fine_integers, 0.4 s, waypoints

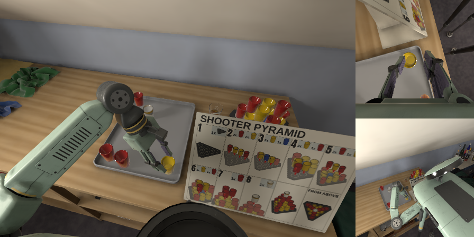R 471 114 115, -7 -42 -90, -96 27 -5, 45. Base. Head 12 48. Camera 233 16 585, 66 14 -74, 21 -98 0
47094,11444,11506,16714,-22326,4319,4537,0,0,0,2097,8362

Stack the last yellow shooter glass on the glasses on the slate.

47124,11434,11519,16719,-22323,4318,2222,-14,9,0,2087,8352
